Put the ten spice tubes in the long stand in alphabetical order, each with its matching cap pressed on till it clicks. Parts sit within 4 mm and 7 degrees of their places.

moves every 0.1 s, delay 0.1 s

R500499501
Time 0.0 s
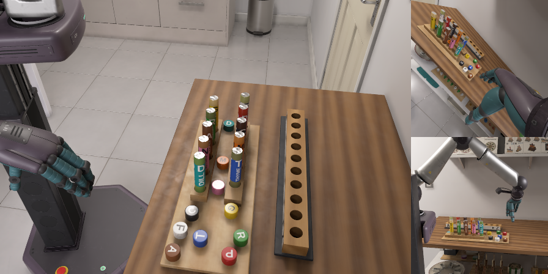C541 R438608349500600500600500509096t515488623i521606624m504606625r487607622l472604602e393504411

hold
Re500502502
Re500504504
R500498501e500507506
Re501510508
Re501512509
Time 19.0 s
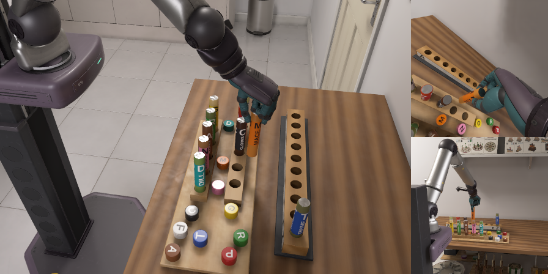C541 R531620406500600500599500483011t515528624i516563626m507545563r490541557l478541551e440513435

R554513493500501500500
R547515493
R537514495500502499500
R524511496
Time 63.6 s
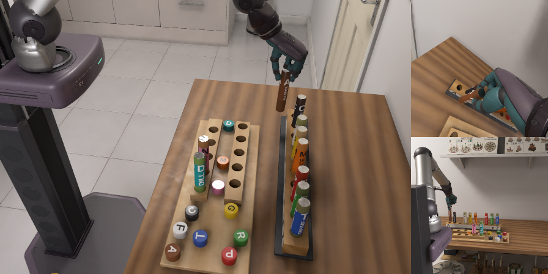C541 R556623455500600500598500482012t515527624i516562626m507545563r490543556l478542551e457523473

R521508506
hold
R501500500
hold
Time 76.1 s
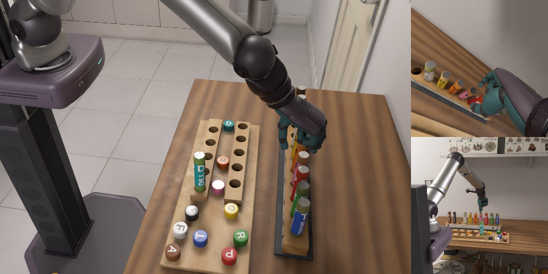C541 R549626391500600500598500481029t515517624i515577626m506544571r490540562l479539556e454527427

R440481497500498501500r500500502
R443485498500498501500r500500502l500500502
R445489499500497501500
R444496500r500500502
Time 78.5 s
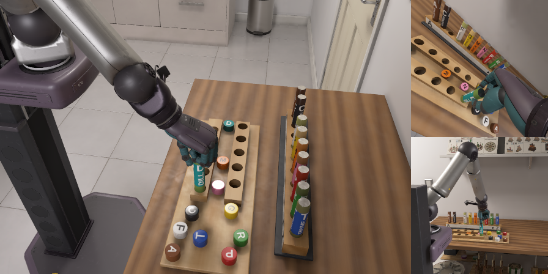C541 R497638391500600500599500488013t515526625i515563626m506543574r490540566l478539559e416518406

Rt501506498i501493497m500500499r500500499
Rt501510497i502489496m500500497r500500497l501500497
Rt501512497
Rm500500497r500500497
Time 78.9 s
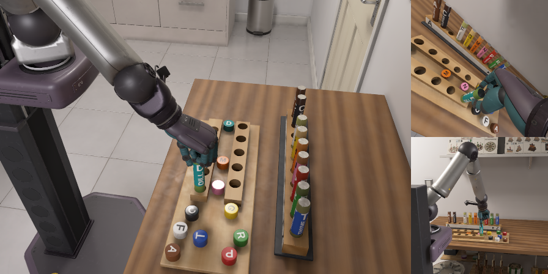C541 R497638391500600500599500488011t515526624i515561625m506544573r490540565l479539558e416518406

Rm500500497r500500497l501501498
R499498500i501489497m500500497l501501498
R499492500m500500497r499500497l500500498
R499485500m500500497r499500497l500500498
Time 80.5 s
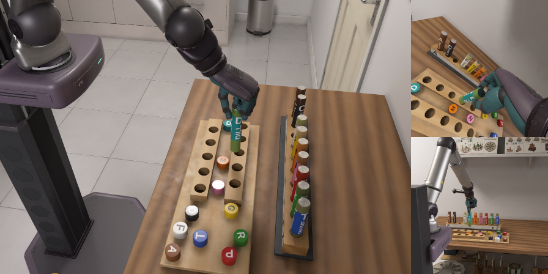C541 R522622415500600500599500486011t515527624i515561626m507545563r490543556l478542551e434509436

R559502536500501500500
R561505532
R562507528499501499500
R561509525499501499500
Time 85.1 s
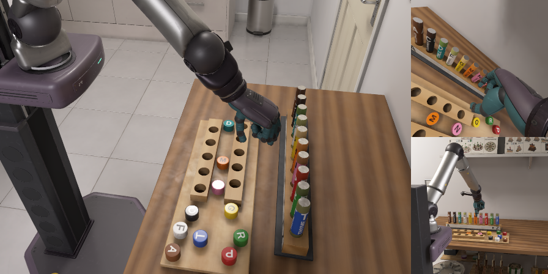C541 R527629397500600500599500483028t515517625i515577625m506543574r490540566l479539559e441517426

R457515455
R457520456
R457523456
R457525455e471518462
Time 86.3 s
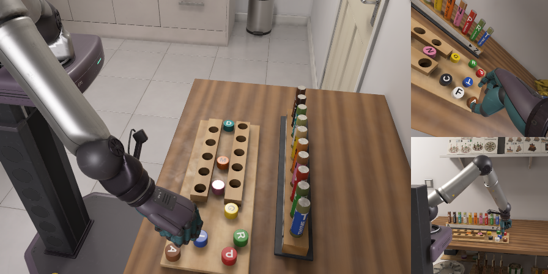C541 R486652352500600500598500481028t515517625i515577625m506543574r490540566l479539559e411534389

hold
R497501499
R499499501
hold
hold
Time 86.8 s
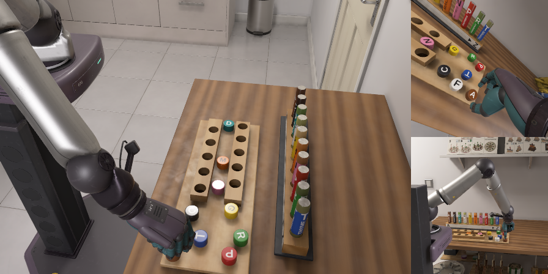C541 R483655349500600500598500481028t515517625i515577625m506543574r490540566l479539559e408537386

hold
hold
R500499503
hold
R500498503
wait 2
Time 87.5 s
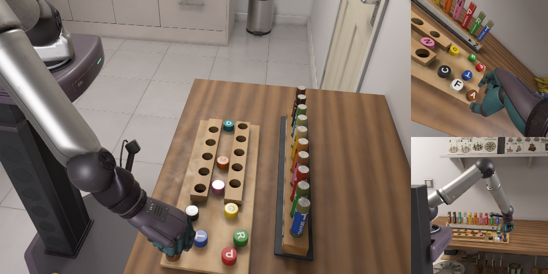C541 R484655350500600500598500481028t515517625i515577625m506543574r490540566l479539559e408537386

hold
R500512501t500504500i500497500
R500524502t500506500i500495500
R500525502
R499516501500501500500t500505500i500495500
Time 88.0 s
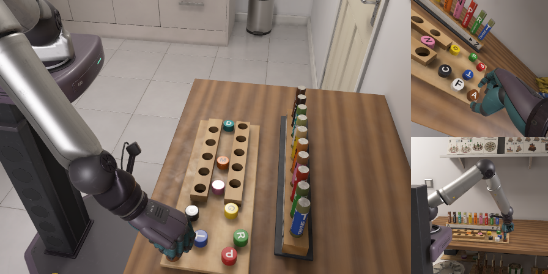C541 R484658350500600500598500481024t515520625i515574625m506543574r490540566l479539559e408539385

Rt500504500i500495500
Rt500505500i500495500
Rt499505500i499495500
Rt500501500i500499500
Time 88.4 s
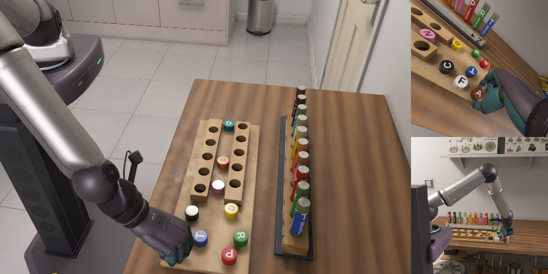C541 R484662350500600500598500480016t516525625i516569626m506543574r490540566l479539559e408543383

Rt500504499i500495499m500501499r500501498l500500499
Rm500500497r500500497l500500498
Rt500506499i500493499
Rm500500497r500500497l500500498
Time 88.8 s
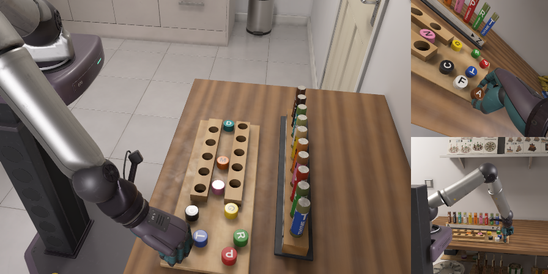C541 R484662350500600500598500480015t515526625i515569626m506543573r491540565l479539558e408543383

R500493502l500501498
R499482501m500501498
R503473506r499501498
R509470514
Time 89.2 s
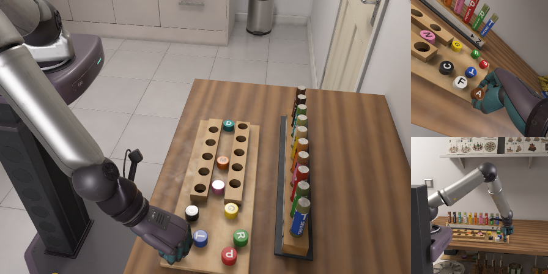C541 R484660350500600500598500480015t515526625i515568626m506544570r491540562l479540556e408541384

R519471526
R529472537
R536472546
R540473551
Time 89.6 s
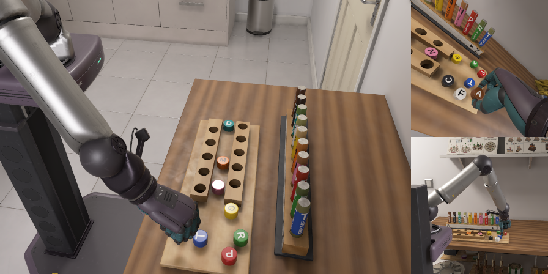C541 R489651357500600500598500480015t515526625i515568626m506544569r490541561l479540555e412533390

R540474552
R540476553
R540477553
R541477553
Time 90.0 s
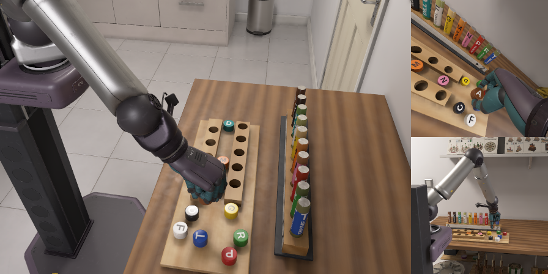C541 R502642374500600500598500480015t515526625i515568626m506544569r490541561l479540555e422524401

R541478553
R541479553
R541481554
R541484554
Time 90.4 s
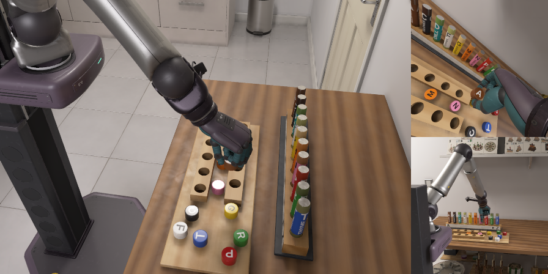C541 R516635391500600500598500480015t515526625i515568626m506544569r490541561l479540555e434518416

R541487555
R541490556
R541491556
R541492557
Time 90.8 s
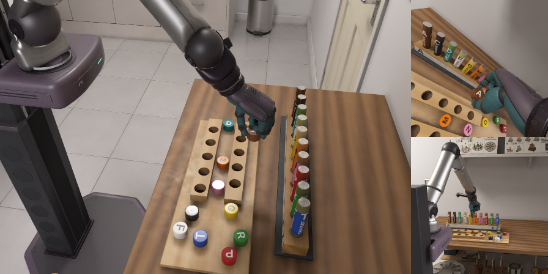C541 R530630409500600500598500480015t515526625i515568626m506544569r490541561l479540555e445516433

R541493556
R541493557e525514560
R540494556e523517559
R540494557e521520557
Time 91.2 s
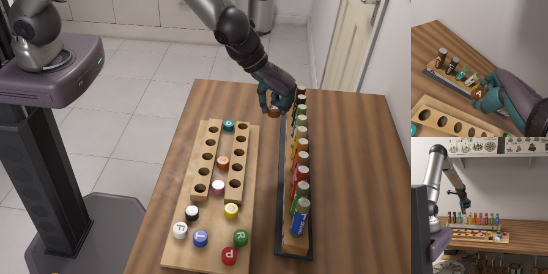C541 R544628428500600500598500480015t515526625i515568626m506544569r490541561l479540555e454518453

R540495556e520523553
R541496555e519527549
R536499550e517527542
R529502540e514525532
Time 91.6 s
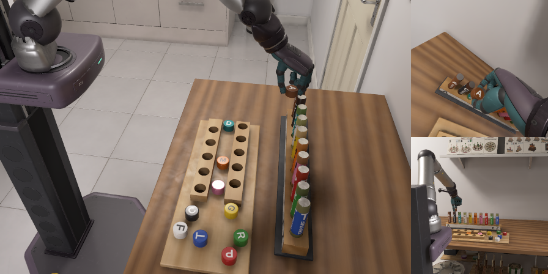C541 R558627447500600500598500480015t515526625i515568626m506544569r490541561l479540555e460526471

R519503527e510519521
hold
R503501504
hold
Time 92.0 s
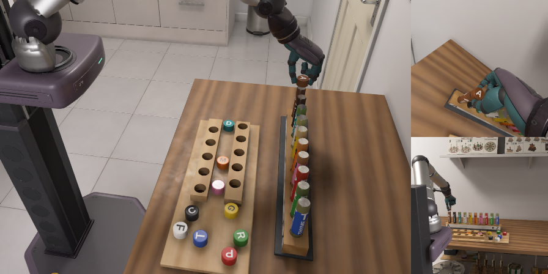C541 R566628458500600500598500480015t515526625i515568626m506544569r490541561l479540555e464532480

R499499500
hold
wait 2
R498499498
R498499497
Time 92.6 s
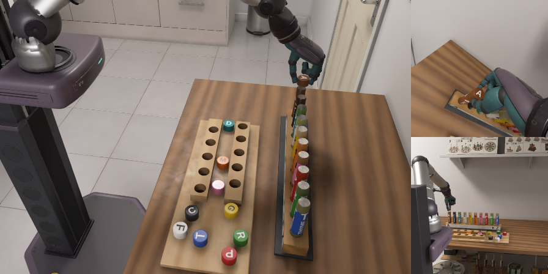C541 R567628459500600500598500480015t515526625i515568626m506544569r490541561l479540555e464533480

R498499497
hold
hold
R498504499
R499508499
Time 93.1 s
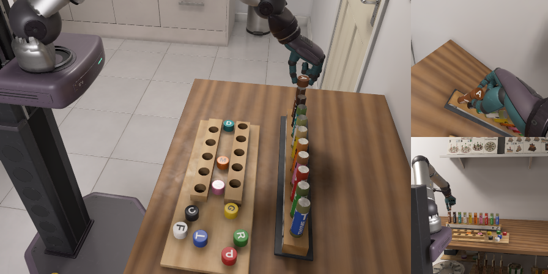C541 R567628458500600500598500480015t515526625i515568626m506544569r490541561l479540555e464532480

R499512499
R499513499
R499512499
R498512499
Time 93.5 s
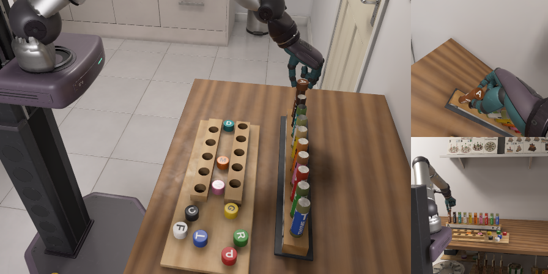C541 R567631458500600500598500480015t515526625i515568626m506544569r490541561l479540555e465534479

hold
hold
R499500499
hold
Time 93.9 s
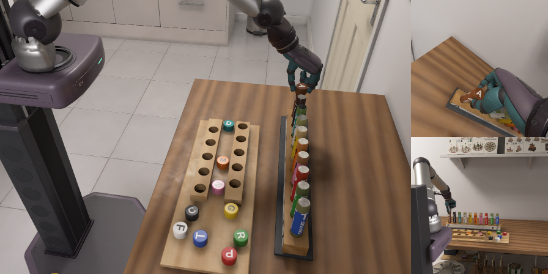C541 R566634458500600500598500480015t515526625i515568626m506544569r490541561l479540555e466535479

hold
R499499499t500503499i501497499
R499498499t500501500i500500501
R499496499t500498500i500502500
R499493499500499500500t500496500i500504500
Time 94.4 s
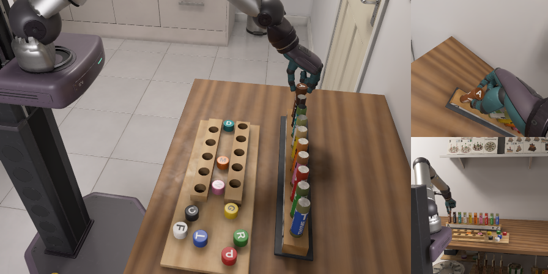C541 R567634458500600500598500480016t515525625i515569626m506544569r490541561l479540555e466535479

R501487498t500490500i500509499m500500501r500500501l500500501
R504481497t500492499i500508499m500499503r500500502l500500502
R514482495t500496500i500504500m500499504r500499503
R522488493m500500504r500499503l500500502
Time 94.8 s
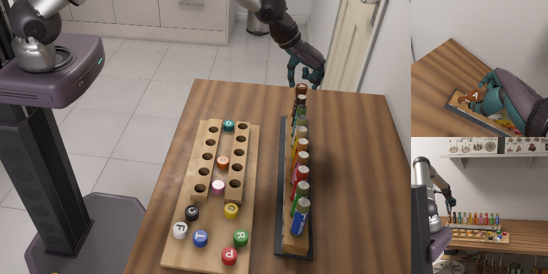C541 R568630458500600500598500481028t515517624i515577625m506543571r490541562l478540557e465534478

R520497493t500501500i500499500r500500502
R512503495r500500502
R503509497m500500501l501500501
R498514499
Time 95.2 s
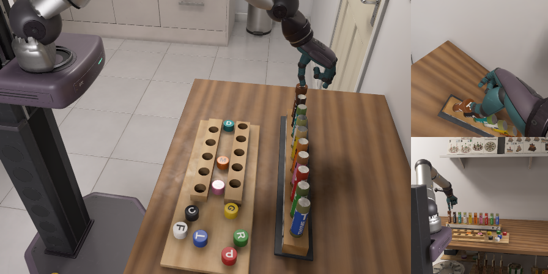C541 R574629456499600500598501481027t515517624i515576625m506544574r490540565l478540558e469538477

R497517499l501499501
R496521500
R496521500
R496521500t501500501
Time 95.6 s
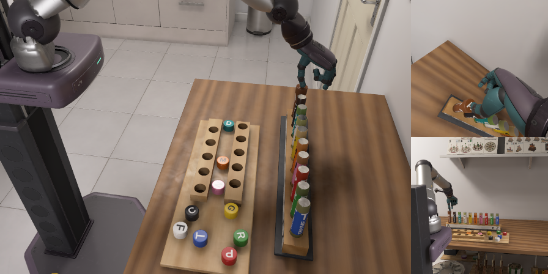C541 R574630456500600500598500481028t514517624i515576625m506543574r490540566l479539559e470539477

hold
hold
R498507499
R498496498
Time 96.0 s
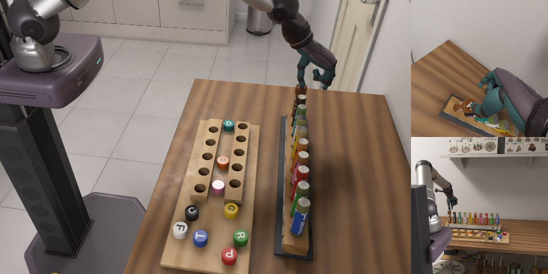C541 R574630456499600501598501481027t515517624i515576625m506543574r490540566l479539559e470539476

R492490492
R482487482t501500501
R467488468
R456492458t499500500e479466473
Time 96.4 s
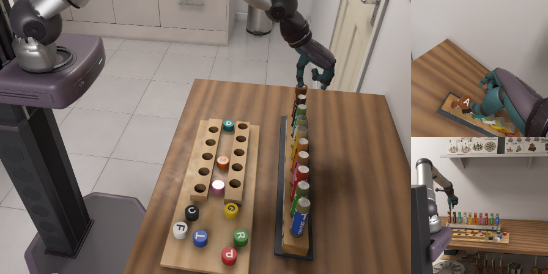C541 R571628453499600500598501481028t516517625i515576625m506543574r490540566l479539559e468536475

R450499451t499500499e478467465
R448502450
R448504449
R448504449
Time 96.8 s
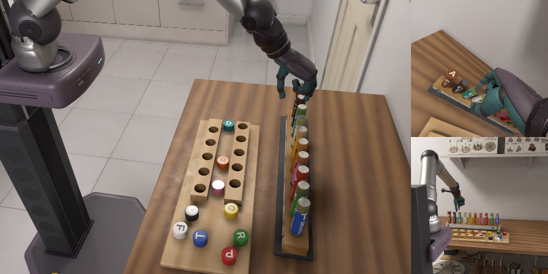C541 R555627437500600500598500481027t515517624i515576625m506543574r490540566l479539559e461525465

R448506449
R448507450
R449508450
R449510450
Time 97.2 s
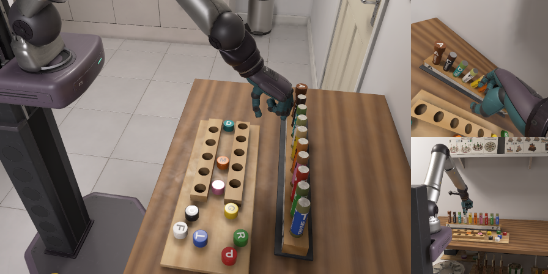C541 R538629420500600500598500481027t515517624i515576625m506543574r490540566l479539559e451517447

R450515450
R450520451
R451524452
R452526452
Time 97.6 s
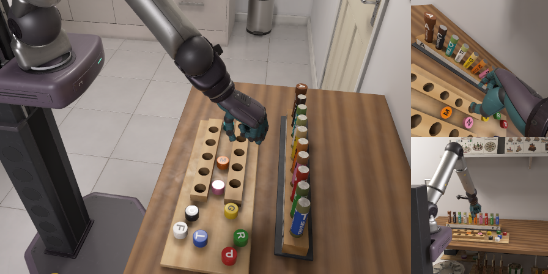C541 R522635403500600500598500481027t515517624i515576625m506543574r490540566l479539559e440516426

R452527452
R452528453
R453529454
R455529456
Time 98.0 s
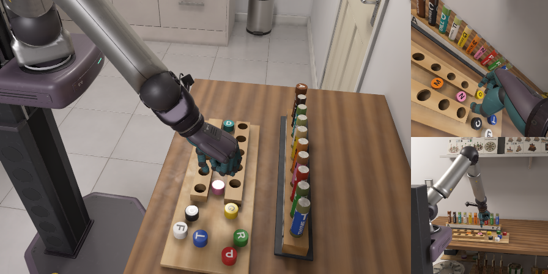C541 R506644387500600500598500481027t515517624i515576625m506543574r490540566l479539559e427522405

R462528463
R471524471
R482516484
hold
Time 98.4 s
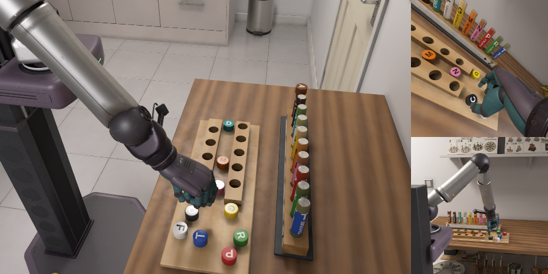C541 R494653375500600500598500481027t515517624i515576625m506543574r490540566l479539559e415531392

hold
hold
R499499501
hold
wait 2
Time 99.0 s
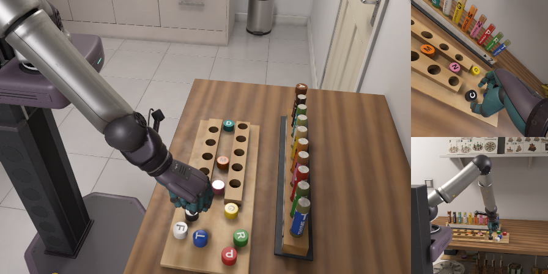C541 R493654374500600500598500481027t515517624i515576625m506543574r490540566l479539559e412533390

R500500502
hold
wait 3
R499512501t500505500i500495500
R499523502
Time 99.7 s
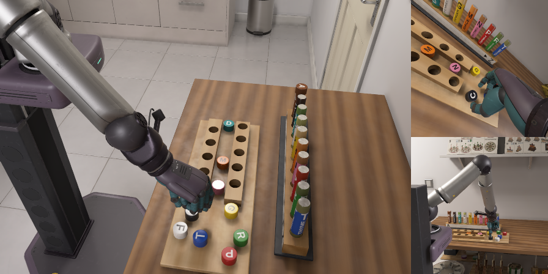C541 R493655374500600500598500481027t515517624i515576625m506543574r490540566l479539559e413533390

R498524502i500495500
R499515501t500504500i500495500
Ri500495500
Rt500503500i500495500
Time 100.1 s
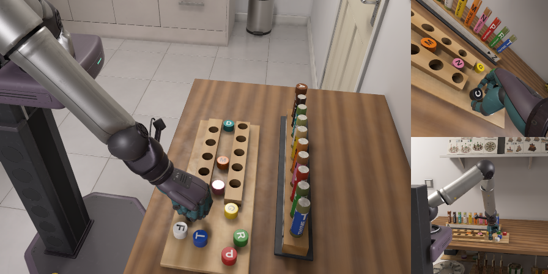C541 R493661374500600500598500481020t515522624i515571625m506543574r490540566l479539559e413539385

R499500501t500504500i500495500
Rt500501500i500498500
Rt500503499i500496498m500500498r500500498l500500499
Rm500500497r500500497l500500498
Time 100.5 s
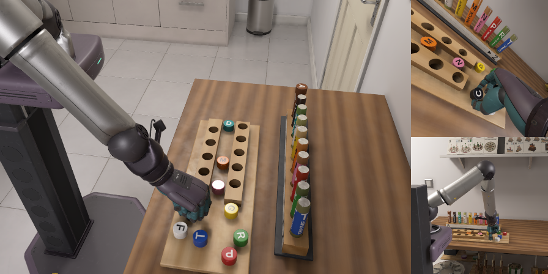C541 R493662374500600500598500481016t515524624i515568626m506543574r490540566l479539559e413540385

Rt500506499i500494499m500500497l500500497
Rm500500497r500500497
R499493501m500500497r500501498l500501498
R499482501
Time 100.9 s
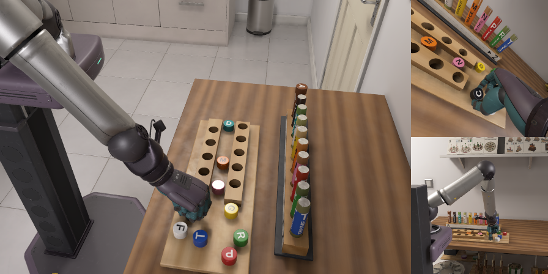C541 R493662374500600500598500481016t515524624i515567625m506544571r490540563l479539557e413540385

R504472505
R511466513
R522465524
R532464533
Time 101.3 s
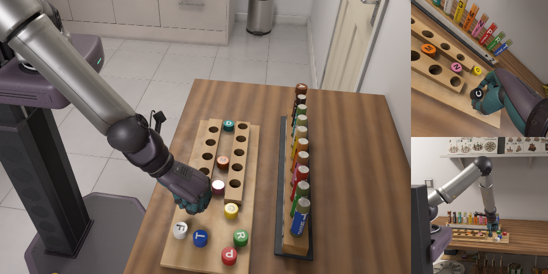C541 R494655376500600500598500481016t515524624i515567626m506544569r490541561l478540555e414533390

R540465540
R544465544
R545467545
R545468546e542476562
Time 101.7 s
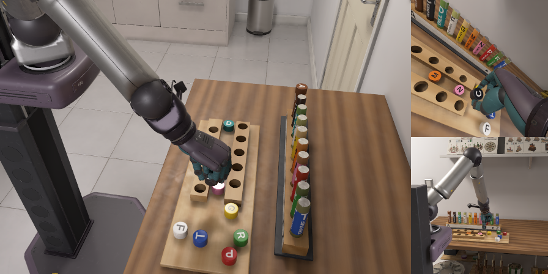C541 R506643387500600500598500481016t515524624i515567626m506544569r490541561l478540555e425523404

R545471546
R546474548
R547480549
R548484551
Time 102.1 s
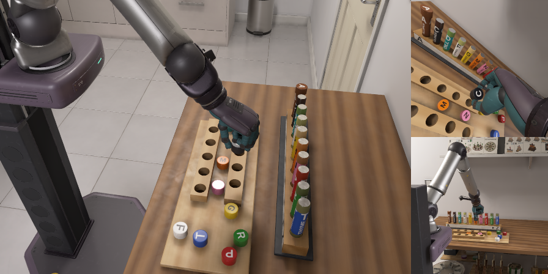C541 R521634403500600500598500481016t515524624i515567626m506544569r490541561l478540555e439516424

R549488551
R549490552
R548491552
R548491552
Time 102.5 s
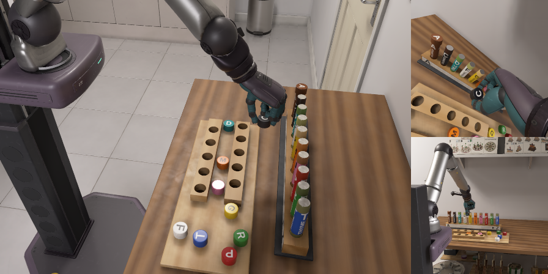C541 R538629419500600500598501481016t515524624i515567626m506544569r490541561l478540555e450517444

R548493551
R548494551
R543497546499500499500
R535501538
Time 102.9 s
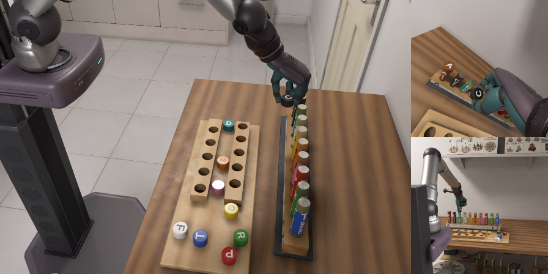C541 R554627437499600500598501481016t515524624i515567626m506544569r490541561l478540555e459523462

R523503525
R512503513
hold
hold
